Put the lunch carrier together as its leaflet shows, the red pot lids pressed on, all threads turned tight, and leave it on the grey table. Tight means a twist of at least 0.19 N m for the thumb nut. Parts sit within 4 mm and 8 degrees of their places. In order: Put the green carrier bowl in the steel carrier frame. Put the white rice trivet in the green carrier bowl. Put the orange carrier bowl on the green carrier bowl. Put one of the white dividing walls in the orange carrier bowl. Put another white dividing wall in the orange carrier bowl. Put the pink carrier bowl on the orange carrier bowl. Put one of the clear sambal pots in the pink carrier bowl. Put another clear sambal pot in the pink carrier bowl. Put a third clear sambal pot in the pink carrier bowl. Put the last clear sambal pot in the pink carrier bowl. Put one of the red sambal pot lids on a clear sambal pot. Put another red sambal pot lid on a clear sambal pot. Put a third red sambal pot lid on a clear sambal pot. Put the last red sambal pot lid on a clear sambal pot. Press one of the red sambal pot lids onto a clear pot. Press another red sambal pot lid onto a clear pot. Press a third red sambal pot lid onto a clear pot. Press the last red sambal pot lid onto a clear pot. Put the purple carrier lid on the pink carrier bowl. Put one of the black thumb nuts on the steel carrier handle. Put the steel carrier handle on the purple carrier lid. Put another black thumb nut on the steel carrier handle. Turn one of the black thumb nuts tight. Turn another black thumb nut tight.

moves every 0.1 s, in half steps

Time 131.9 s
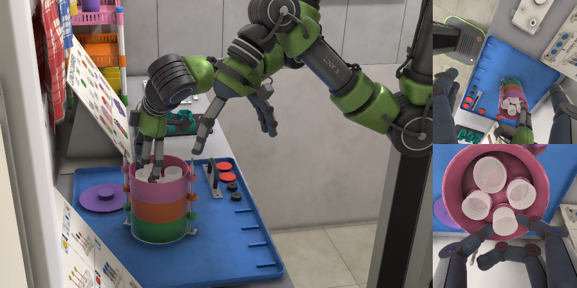C527 R463649513483598488539496408010t500475645i512525648m488478598e540593565 L509614483500600500416500446126t500579643i512422644m488421644e593610495

R503506503499500499500
R501510501
R501514501
R501514501
R501514501
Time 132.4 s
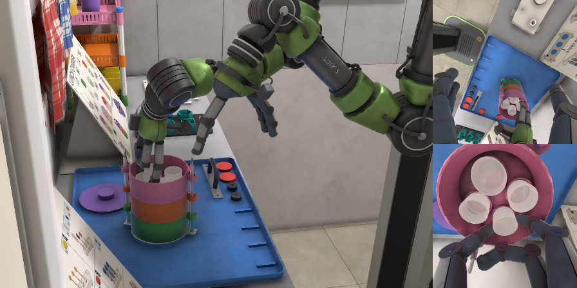C527 R463651513483598488539495408010t500475645i512525648m488478598e540593565 L509614483500600500416500446126t500579643i512422644m488421644e593610495

hold
hold
hold
hold
Rt500494500i500505500
hold
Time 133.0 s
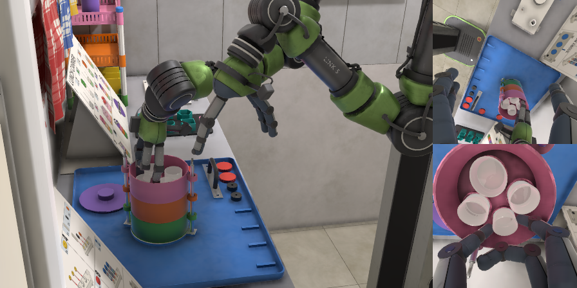C527 R463652513483598488539495408013t500473645i512527648m488478598e540593565 L509614483500600500416500446126t500579643i512422644m488421644e593610495

Rt500494500
Rt500499500i500504500
Rt500501500i500504500
Rt500502500
Rt500502500i500502501
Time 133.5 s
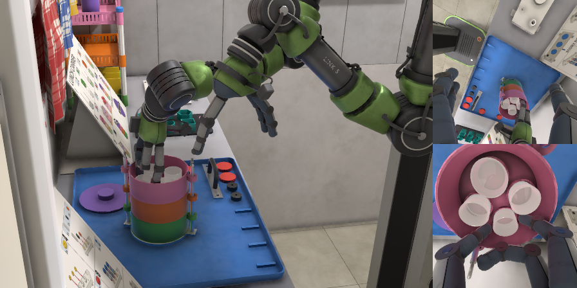C527 R463652513483598488539495408016t500471645i512530648m488478598e540593565 L509614483500600500416500446126t500579643i512422644m488421644e593610495

Ri500501501
Ri500499501
Ri500498500
Ri500496499
Ri500499499
Ri500501499
Ri500502499
R501496501
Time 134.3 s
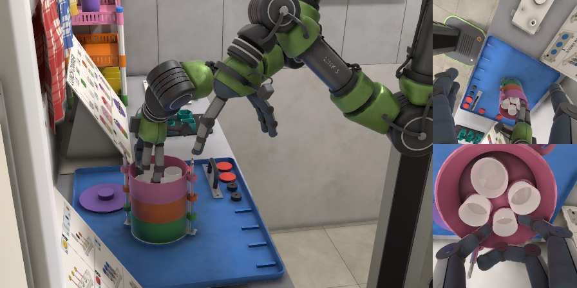C527 R463652513483598488539495408015t500472645i512529647m488478598e540593565 L509614483500600500416500446126t500579643i512422644m488421644e593610495

R501484501
R502468504
R506446514500492500500i500501499
R509432531501484499500i500501500
R515434558504470498500
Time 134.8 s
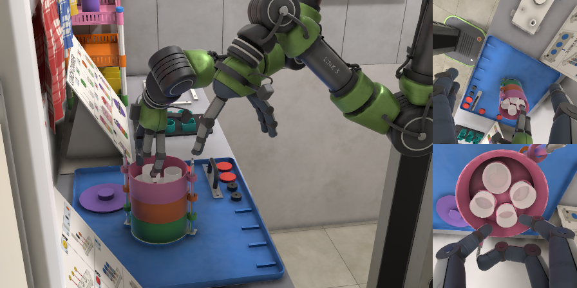C527 R464644515484598487543495410015t500472645i512530647m488478598e541594567 L509614483500600500416500446126t500579643i512422644m488421644e593610495

R521448586507460496500
R529480615510448495500
R534510636510440495500
R537542647510436495500
R539562649511434497500
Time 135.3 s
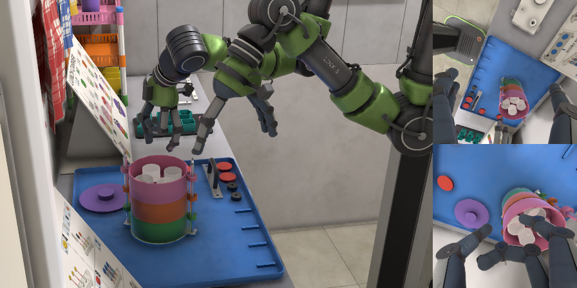C527 R469644538492599488573498432016t500472645i512530647m488478598e552604583 L509614483500600500416500446126t500579643i512422644m488421644e593610495

R537576647511432497500
R537586642511432497500
R536594638513432495500
R534600633511434497500
R532604623511436497500
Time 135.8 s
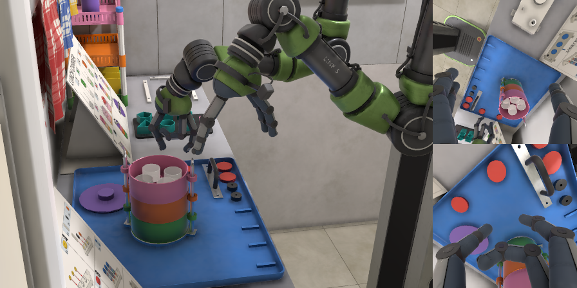C527 R475659563499600493594499467016t500472645i512530647m488478598e570610599 L509614483500600500416500446126t500579643i512422644m488421644e593610495

R529606612510438495500
R526600593508444497500
R519588573507454498500
R513560548506470500500
hold
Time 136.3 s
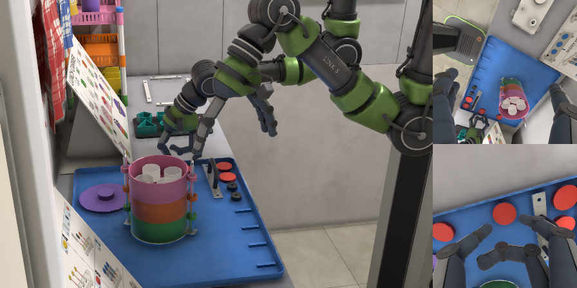C527 R480679582503600499600497503016t500472645i512530647m488478598e578610604 L509614483500600500416500446126t500579643i512422644m488421644e593610495

hold
hold
R503498500500498500500
hold
hold
hold
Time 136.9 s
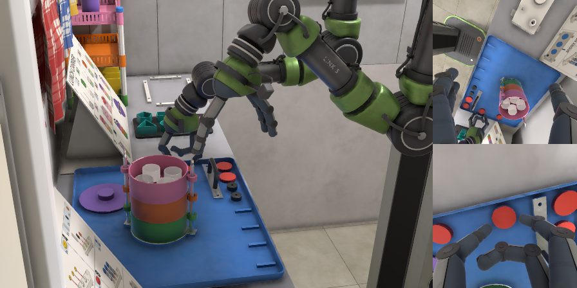C527 R480680582503600500600497505016t500472645i512530647m488478598e579610604 L509614483500600500416500446126t500579643i512422644m488421644e593610495

Rt500496501i500503500
hold
Rt500497500
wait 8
R501500499
hold
hold
hold
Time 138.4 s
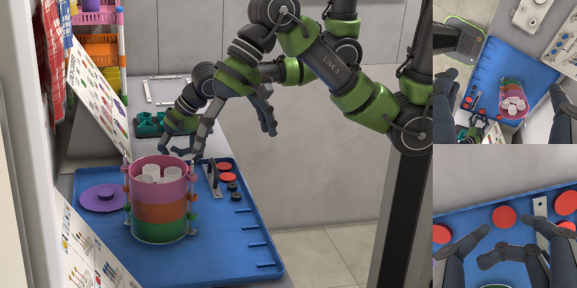C527 R480680582503600500600497505021t500468645i512533647m488478598e579610604 L509614483500600500416500446126t500579643i512422644m488421644e593610495

R501508499
R500518497501500501500
R500526497
R501526499
R501522499
